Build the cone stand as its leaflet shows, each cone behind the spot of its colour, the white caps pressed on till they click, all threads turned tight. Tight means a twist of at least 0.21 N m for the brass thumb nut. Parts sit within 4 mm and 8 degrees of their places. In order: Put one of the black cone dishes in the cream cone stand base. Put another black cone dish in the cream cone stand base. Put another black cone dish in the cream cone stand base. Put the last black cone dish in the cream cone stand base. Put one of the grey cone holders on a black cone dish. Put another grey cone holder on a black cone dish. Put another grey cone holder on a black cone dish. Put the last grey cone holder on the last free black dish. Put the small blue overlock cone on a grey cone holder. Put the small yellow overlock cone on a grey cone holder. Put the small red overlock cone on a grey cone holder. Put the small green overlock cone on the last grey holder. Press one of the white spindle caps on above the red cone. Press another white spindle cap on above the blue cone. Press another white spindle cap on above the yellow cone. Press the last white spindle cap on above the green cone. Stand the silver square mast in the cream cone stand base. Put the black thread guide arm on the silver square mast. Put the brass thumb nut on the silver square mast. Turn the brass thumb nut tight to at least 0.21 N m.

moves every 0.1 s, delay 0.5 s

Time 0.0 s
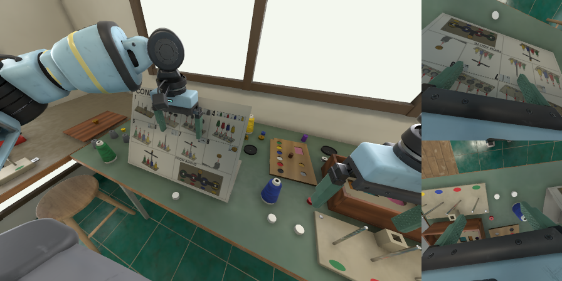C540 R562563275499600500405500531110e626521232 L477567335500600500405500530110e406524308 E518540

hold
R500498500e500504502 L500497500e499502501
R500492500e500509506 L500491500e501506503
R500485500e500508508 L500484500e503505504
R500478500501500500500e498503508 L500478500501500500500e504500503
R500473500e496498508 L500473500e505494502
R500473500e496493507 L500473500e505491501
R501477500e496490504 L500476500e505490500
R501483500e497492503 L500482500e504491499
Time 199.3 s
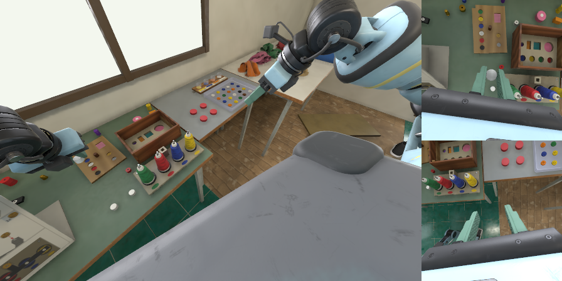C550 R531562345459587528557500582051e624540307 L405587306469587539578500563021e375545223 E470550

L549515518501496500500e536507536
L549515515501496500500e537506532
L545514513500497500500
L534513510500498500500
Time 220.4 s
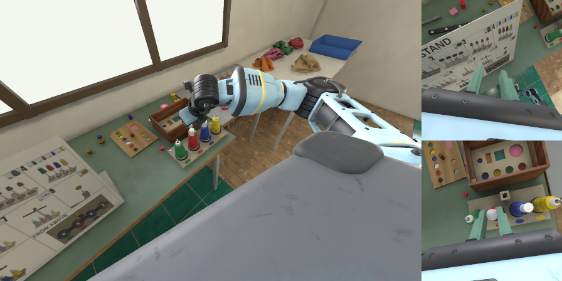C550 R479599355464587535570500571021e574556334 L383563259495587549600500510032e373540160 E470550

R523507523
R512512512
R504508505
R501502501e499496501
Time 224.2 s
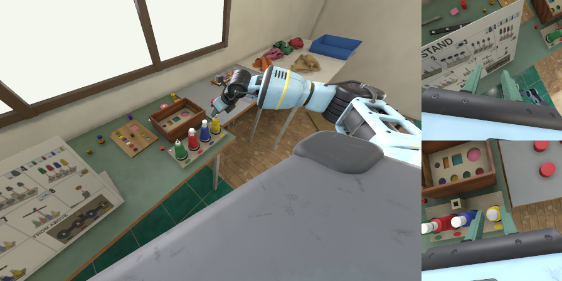C550 R505607381464587535570500571032e594556328 L381563258495587549599500511042e373540159 E470550

R526467468499496500500 L450501476501489501500
R526468468499495500500 L450501476500489501500
R525468467499495500500 L450501477500489500500
R524468468499496499500 L450502477500489500500
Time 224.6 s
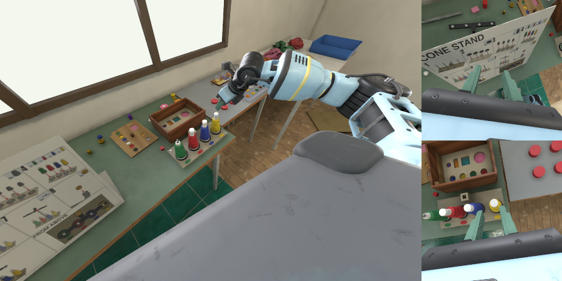C550 R511592374464587534568500574032e602550325 L363563249488587548597500524042e377540150 E470550

R523470470500496499500 L450502476500489501500
R519476476500496500500 L450501476500488501500
R513483483499497500500 L451501477500488500500
R506492492 L451503478500489500500
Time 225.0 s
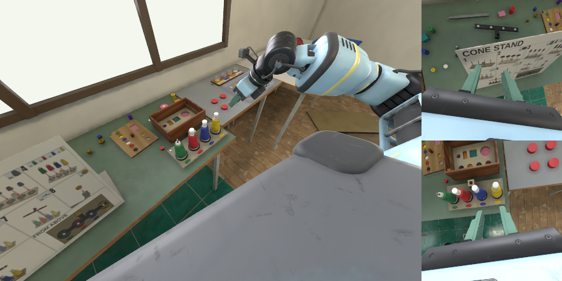C550 R522577360461586531563500578032e615545316 L341564239480587545591500541042e380539146 E470550

R502498498 L451508478500489501500
L457520481500490501500
R500500500 L466533485500492501500
L480545491
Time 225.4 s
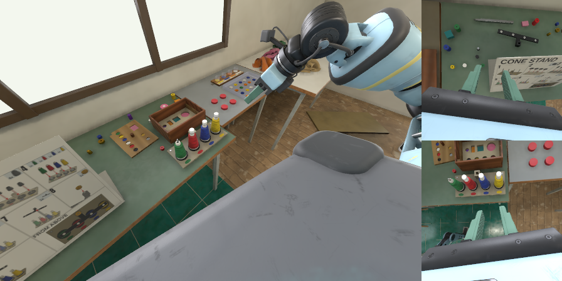C550 R532564348459586530558499581032e624541307 L319565228473587541583500556042e380539147 E470550

L492551497500498500500
L498554500
L500554501
L500554501
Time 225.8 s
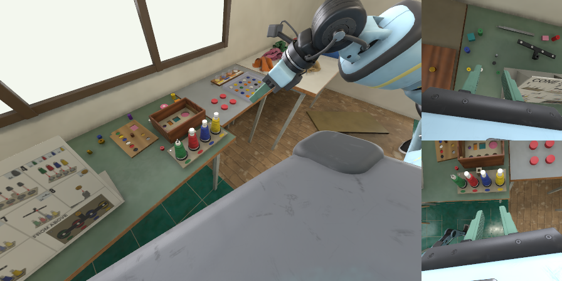C550 R533562345459587528557500582032e625540305 L299569218467587537573499568042e377540152 E470550

L500554501
L500553500
L500550501
L500540500
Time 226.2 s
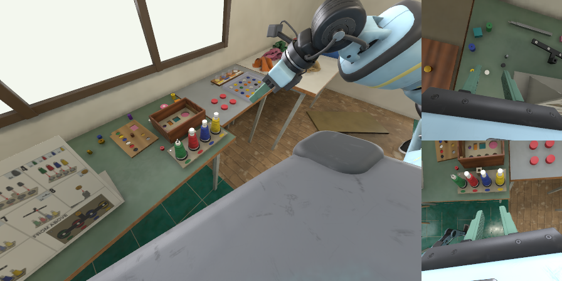C550 R533562345459587528557500582032e625540305 L294590215465587535570500571042e376542152 E470550

L500527500
L500514500e498500505
hold
L500499500
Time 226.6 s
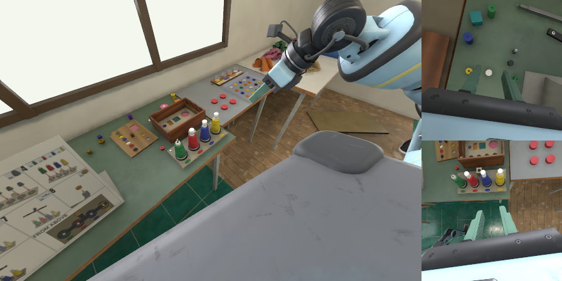C550 R533562345459587528557500582032e625540305 L294614215465587535571500571042e375546155 E470550

hold
L500501500
L500506501
L500514503
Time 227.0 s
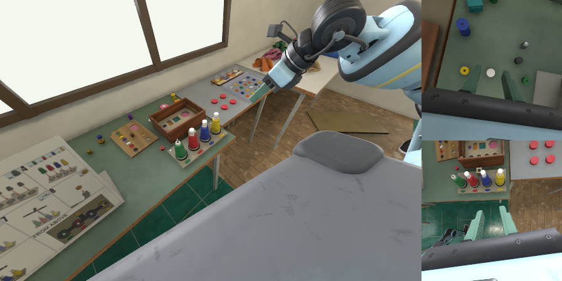C550 R533562345459587528557500582032e625540305 L294627215465587535571500571042e374549159 E470550

L500521503500499500500
L500524503
L500521501
L500515500500500501460
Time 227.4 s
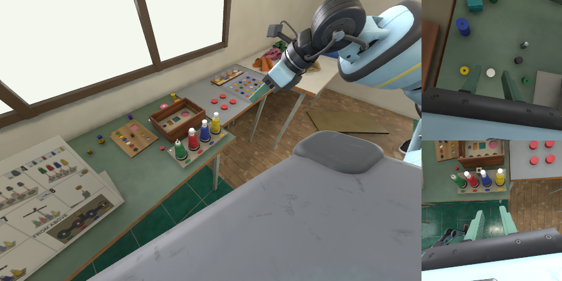C550 R533562345459587528557500582032e625540305 L294627215465587535571500571042e374549159 E470550

L499508500500500501460
L500504501500500500460
hold
hold
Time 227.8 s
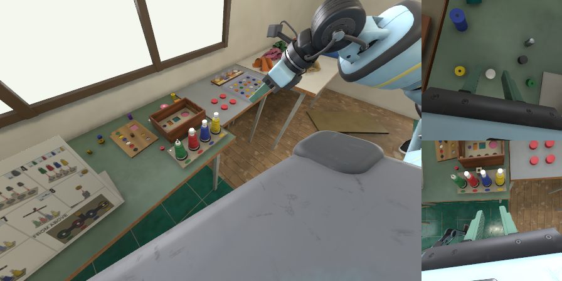C550 R533562345459587528557500582032e625540305 L294635216465587535570500571042e373552163 E470550

hold
hold
L500489499
L500474499
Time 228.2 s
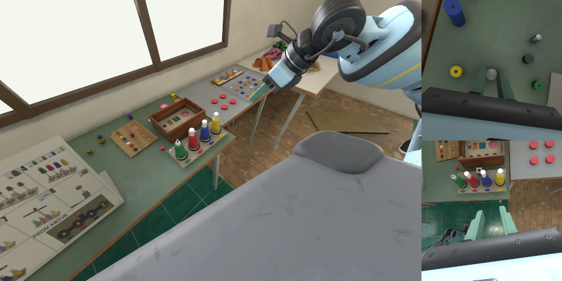C550 R533562345459587528557500582032e625540305 L294639217464586535570500571021e372554165 E470550

L500458500
L501449500
L501445499
L500444500
L500444500500501500500
